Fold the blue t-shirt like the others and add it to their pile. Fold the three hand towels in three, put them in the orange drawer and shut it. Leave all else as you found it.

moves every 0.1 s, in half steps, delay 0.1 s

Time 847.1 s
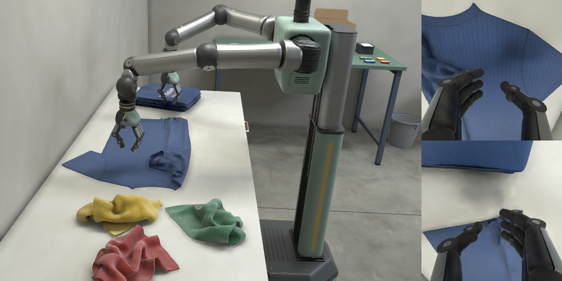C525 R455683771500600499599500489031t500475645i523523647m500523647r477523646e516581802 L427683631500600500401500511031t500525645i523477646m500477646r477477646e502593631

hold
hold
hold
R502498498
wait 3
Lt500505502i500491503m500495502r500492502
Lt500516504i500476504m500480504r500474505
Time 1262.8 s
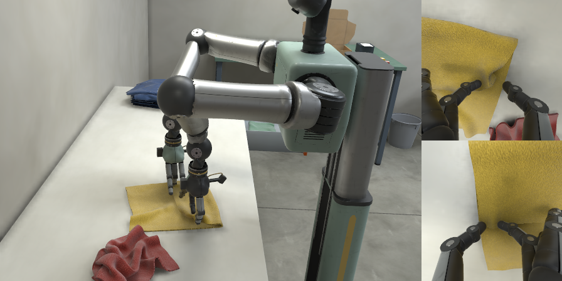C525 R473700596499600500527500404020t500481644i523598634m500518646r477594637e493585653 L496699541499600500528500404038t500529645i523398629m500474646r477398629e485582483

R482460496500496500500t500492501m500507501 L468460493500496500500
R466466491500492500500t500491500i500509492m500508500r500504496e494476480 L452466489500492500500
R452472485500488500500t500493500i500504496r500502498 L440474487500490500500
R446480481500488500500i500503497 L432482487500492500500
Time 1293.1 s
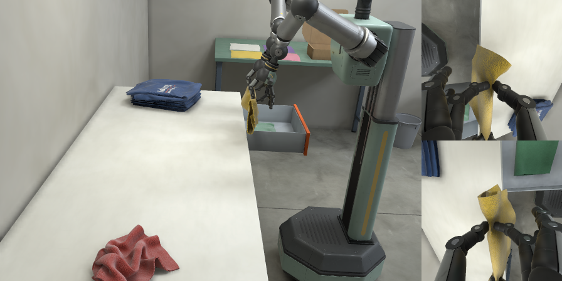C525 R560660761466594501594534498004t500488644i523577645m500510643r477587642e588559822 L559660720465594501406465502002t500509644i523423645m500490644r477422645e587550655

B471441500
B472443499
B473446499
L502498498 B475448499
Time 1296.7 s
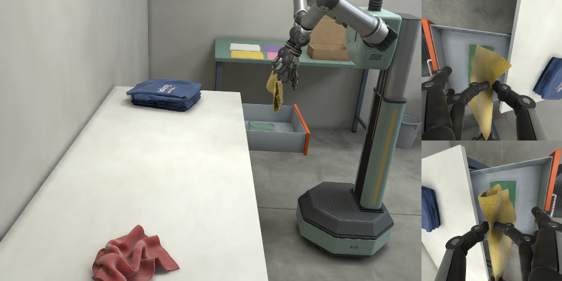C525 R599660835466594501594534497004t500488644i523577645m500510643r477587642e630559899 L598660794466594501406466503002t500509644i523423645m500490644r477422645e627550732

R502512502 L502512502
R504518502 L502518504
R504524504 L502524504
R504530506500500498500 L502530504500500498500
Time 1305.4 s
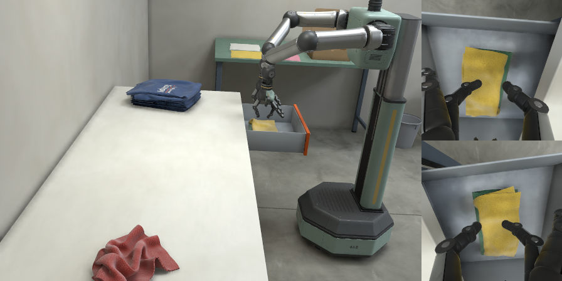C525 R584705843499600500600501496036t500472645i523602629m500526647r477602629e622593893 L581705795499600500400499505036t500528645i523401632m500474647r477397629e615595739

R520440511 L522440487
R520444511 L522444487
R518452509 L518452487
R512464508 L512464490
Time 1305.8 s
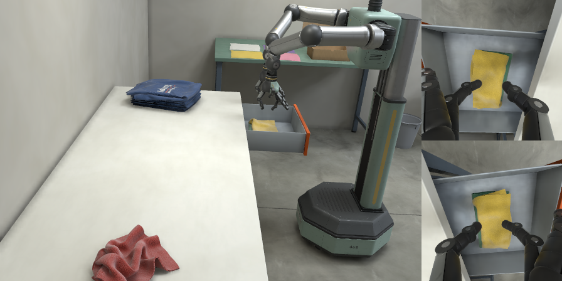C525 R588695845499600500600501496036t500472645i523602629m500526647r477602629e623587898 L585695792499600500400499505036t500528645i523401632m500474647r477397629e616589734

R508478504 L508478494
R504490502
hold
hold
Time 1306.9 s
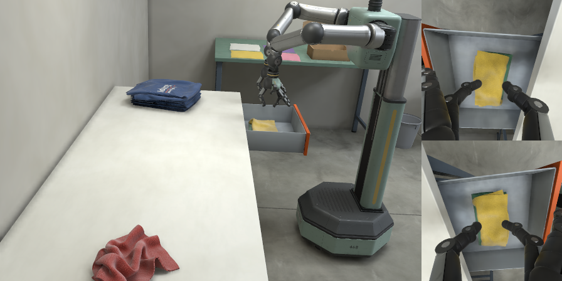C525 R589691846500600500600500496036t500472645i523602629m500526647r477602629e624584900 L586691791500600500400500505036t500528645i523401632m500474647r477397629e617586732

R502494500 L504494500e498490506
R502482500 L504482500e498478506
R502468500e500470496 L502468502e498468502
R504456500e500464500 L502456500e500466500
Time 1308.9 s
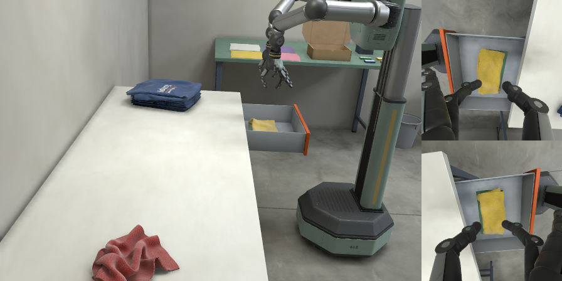C525 R589666846500600500600500496036t500472645i523602629m500526647r477602629e624559900 L586666791500600500400500505036t500528645i523401632m500474647r477397629e617561732

B504508501
B507513502
B510517502
B511520503
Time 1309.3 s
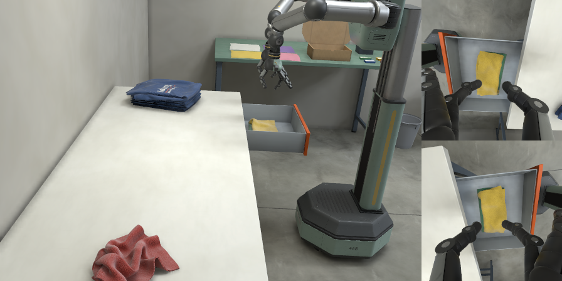C525 R586666841500600500600500496036t500472645i523602629m500526647r477602629e621559895 L583666786500600499400500504036t500528645i523401632m500474647r477397629e614561726

B513523504
B515526504
B517530504
B519534505
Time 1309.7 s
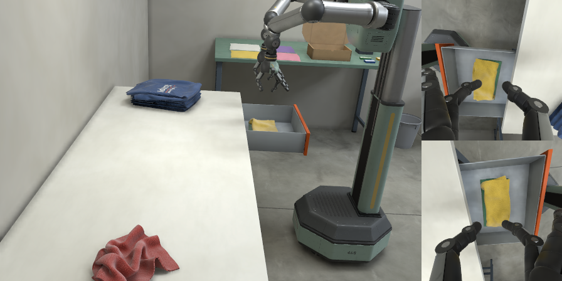C525 R579666828500600500600500498036t500472645i523602629m500526647r477602629e613559883 L577666773500600499400500503036t500528645i523401632m500474647r477397629e608561714

B521537506
B522539506
R502498496 B523543506
B525546507
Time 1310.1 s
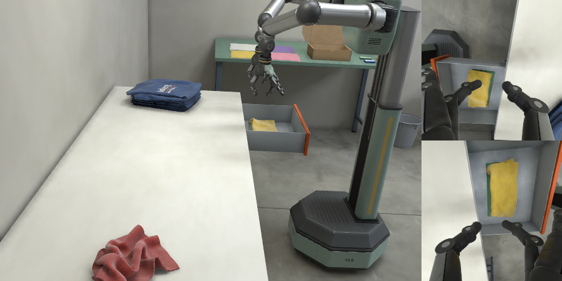C525 R568666808500600500600500499036t500472645i523602629m500526647r477602629e602559864 L567666753500600499400500501036t500528645i523401632m500474647r477397629e600561695

B527548507
B529551508
B530553508
B531556509
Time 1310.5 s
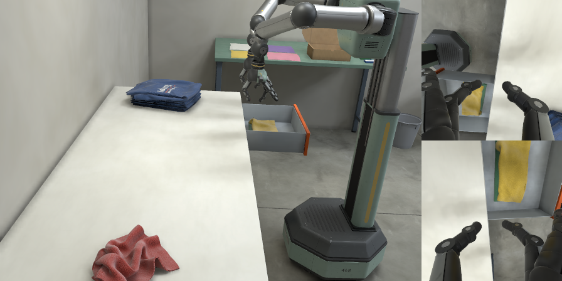C525 R555666783500600500600500502036t500472645i523602629m500526647r477602629e587559839 L556666729500600499400500499036t500528645i523401632m500474647r477397629e590561671

B532557509
B533559509
B533561509
B534563509
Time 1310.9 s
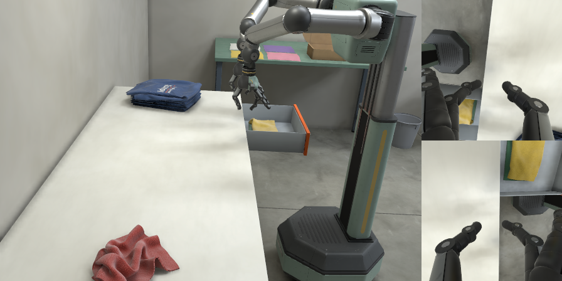C525 R543666757500600500600500504036t500472645i523602629m500526647r477602629e576559818 L544666703500600499400500496036t500528645i523401632m500474647r477397629e581561650

B535563509
B536564510
B536565510
B537566510
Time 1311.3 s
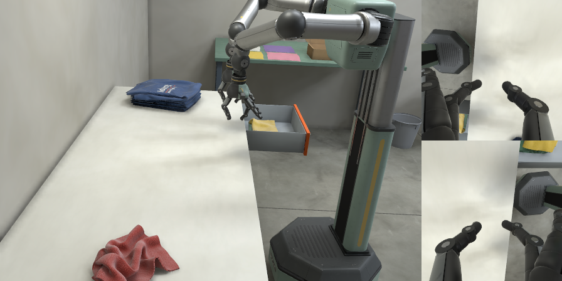C525 R528666725500600500600500507036t500472645i523602629m500526647r477602629e559559787 L531666670500600499400500493036t500528645i523401632m500474647r477397629e570561619

B537566510
B537566510
B536566510
B536566510
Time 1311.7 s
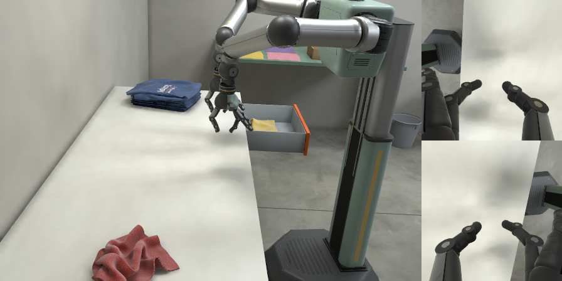C525 R514666690500600500599500510036t500472645i523602629m500526647r477602629e543559754 L519666636500600500400500490036t500528645i523401632m500474647r477397629e559561586

B536565510
B537565510
B536564509
B535563509
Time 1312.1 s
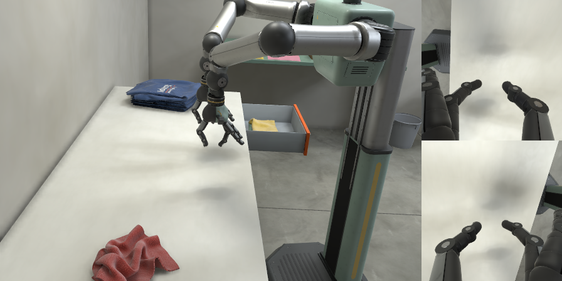C525 R501666656500600500599500513036t500472645i523602629m500526647r477602629e528559720 L508666602500600499401500488036t500528645i523401632m500474647r477397629e549561553

B533561509
B533559509
B532558509
B531556508
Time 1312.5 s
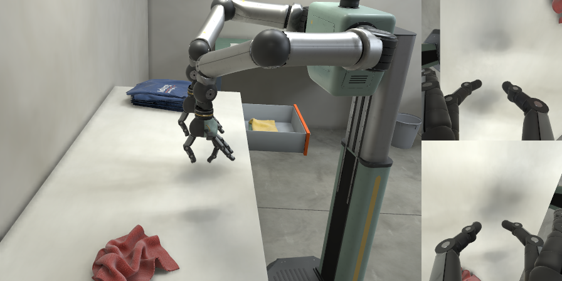C525 R490666624500600500599500516036t500472645i523602629m500526647r477602629e515559689 L498666570500600500401500485036t500528645i523401632m500474647r477397629e541561522

B530554508
B529551508
B527549508
B526546507
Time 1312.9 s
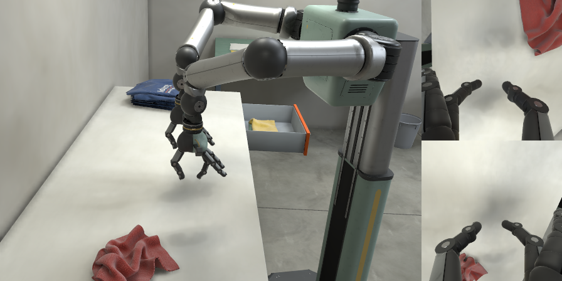C525 R480666596500600500598500518036t500472645i523602629m500526647r477602629e504559660 L490666542500600500402500482036t500528645i523401632m500474647r477397629e534561495

B524543506
B522541506
B521538506
B519534505
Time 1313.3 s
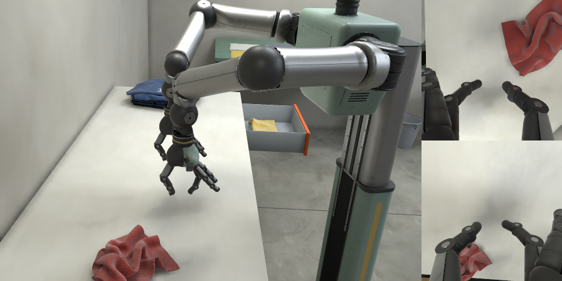C525 R473666571500600500598500520036t500472645i523602629m500526647r477602629e495559632 L484666517500600500402500480036t500528645i523401632m500474647r477397629e528561467

B517531505
B515527504
B514523503
L503498503500500500500 B512520503
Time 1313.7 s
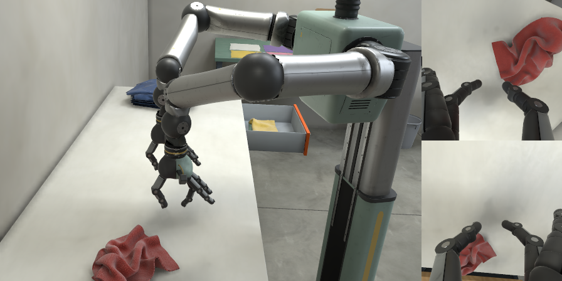C525 R470666557500600501598500521036t500472645i523602629m500526647r477602629e491559621 L481666504500600500402500479036t500528645i523401632m500474647r477397629e526561456

L502498502 B509517503
B507513502
B505509501
B503505501
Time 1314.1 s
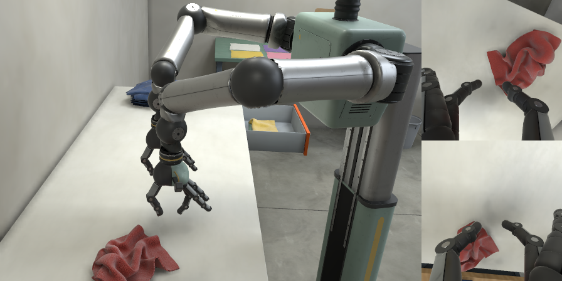C525 R467666549500600501598500522036t500472645i523602629m500526647r477602629e488559612 L479666495500600500402500479036t500528645i523401632m500474647r477397629e524561447

hold
hold
hold
hold
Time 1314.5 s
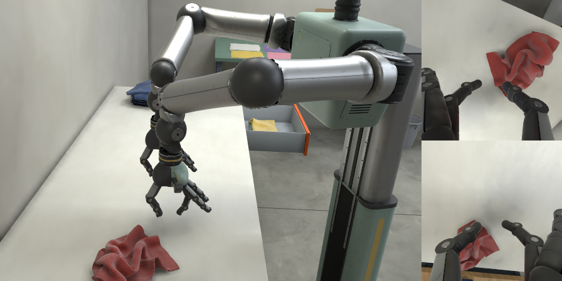C525 R467666548500600500598500522036t500472645i523602629m500526647r477602629e487559610 L479666494500600500402500478036t500528645i523401632m500474647r477397629e524561445

hold
R500500498500502500500 L503500497500494500500m500499500
R499500498500506500500 L505502495500486500500
R497502497500508500500 L508506492500476500500
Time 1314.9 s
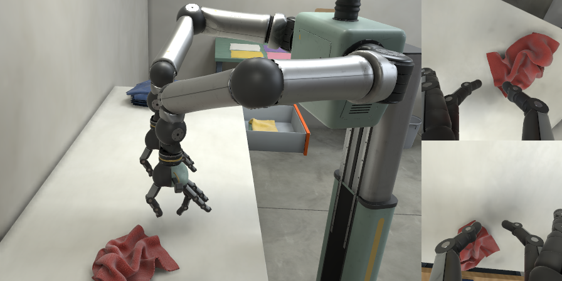C525 R467666548500600500598500521036t500472645i523602629m500526647r477602629e487559610 L479666494500600500403500475037t500528645i523401632m500474647r477397629e524561445

R497504495500510500500 L511508490500470500500
R496506493500514500500 L511510488500468500500
R492506492500516500500 L511510488500466502500
R490508490500516502500 L511510488500466502500
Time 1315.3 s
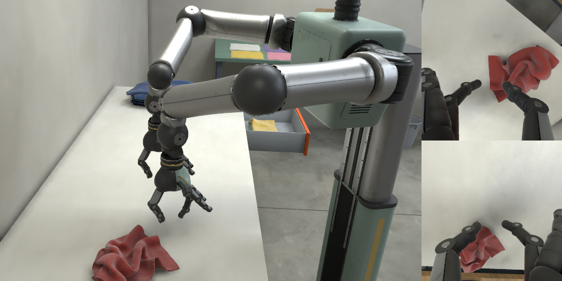C525 R465667547500600500599500512036t500472645i523602629m500526647r477602629e487560608 L480668492500600500411500454037t500528645i523401632m500473647r477397629e525563443

R492510490500518502500 L511508488500466500500
R492510490500518500500 L510508490500466500500
R493510488500518500500 L511510488500466500500
R493510486500518500500 L511510488500466500500
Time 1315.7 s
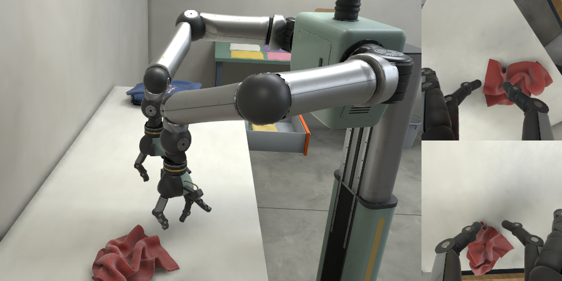C525 R462670544500600500600500497036t500472645i523602629m500526647r477602629e486564605 L483671489500600499428500431037t500528645i523401632m500473647r477397629e527567439

R493512486500518500500 L511510488502466500500
R493514488500518500500 L510510490502466500500
R493512488500518502500 L511510488500466500500
R493512486500518502500 L510508490500466500500
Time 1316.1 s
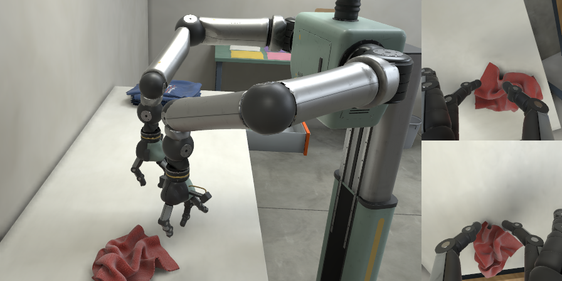C525 R461673541500600500599500485036t500472645i523602629m500526647r477602629e486566602 L484673487500600500446500416037t500528645i523401632m500473647r477397629e529570437

R493514486500518500500 L511508490500466500500e506510493
R491514486500518500500 L511510488500466500500e506508493
R493514484500518500500 L511510488500466502500e506508493
R493514484500518502500 L510508490500466502500
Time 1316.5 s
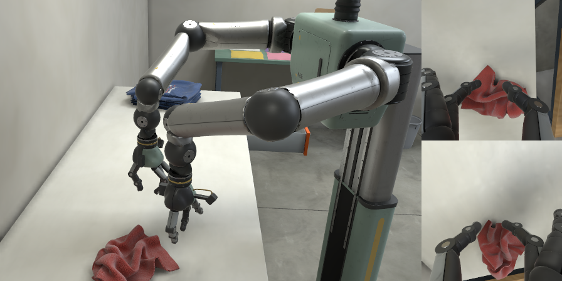C525 R458676538500600500596500472036t500472645i523602629m500526647r477602629e487570598 L486676484500600500469500405037t500528645i523401632m500473647r477397629e531572435

R493514484500518502500 L510508490500466500500
R493516484500518500500 L511510488500466500500
R494516482500518500500 L511510488500466500500
R494516482500518502500 L511508490500466500500
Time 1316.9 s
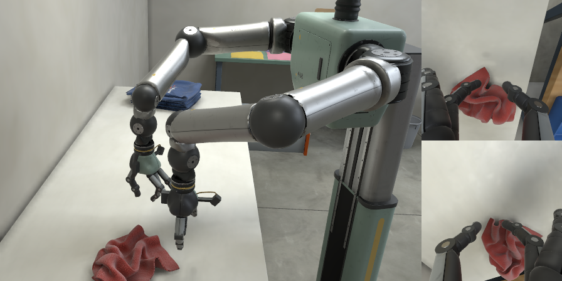C525 R456680533500600500590500457036t500472645i523602629m500526647r477602629e487575591 L488678481500600500498500400037t500528645i523401632m500473647r477397629e534575432

R496518481500518502500 L510508490500466500500
R496518481500518500500 L510510490500468500500
R495518478498518500500 L511510490500468500500
R495520478498518500500 L511510488500466500500
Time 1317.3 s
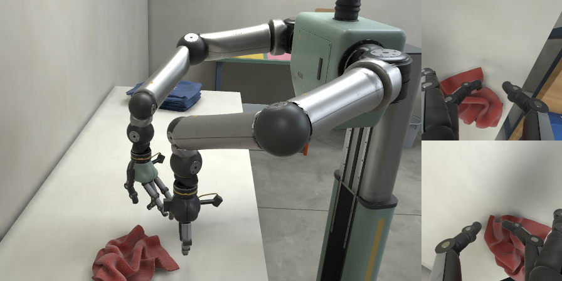C525 R455684529500600500585500447036t500472645i523602629m500526647r477602629e489578586 L489680479500600500520500402037t500528645i523401632m500473647r477397629e535577430

R496518481500516502500 L511508488500466500500
R498516483500514502500 L511508490500466500500
R499512487500512502500 L510508492500468500500
R500510490500510500500 L510506494500474502500
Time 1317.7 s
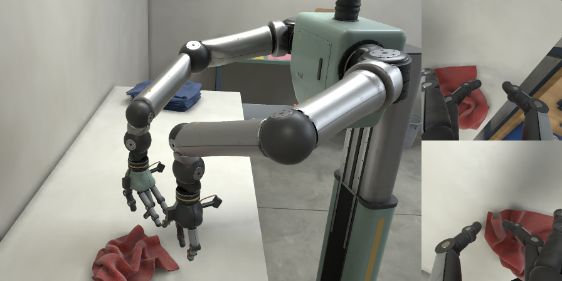C525 R453688524500600500577500436036t500472645i523602629m500526647r477602629e491583579 L492683476501600501547500412037t500528645i523401632m500473647r477397629e538581428

R499506494500506500500 L505502495500482502500
R500502498 L504500499
hold
hold
